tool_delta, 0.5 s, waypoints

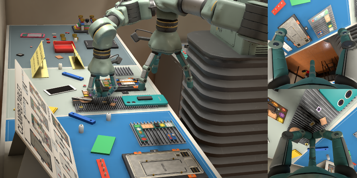R -82 652 1457, 0 100 0, 34 0 -94, 4, tips 0 -10 133, 9 5 133, -8 5 133. L 109 475 1202, 0 100 0, -22 0 97, 142, tips 0 82 147, 71 -41 147, -71 -41 147. Base. Camera 696, 2 39 92, 100 -6 0

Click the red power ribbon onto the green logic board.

R582399500501500474496t500505497i493498495m505497495 L500501500 B500500500
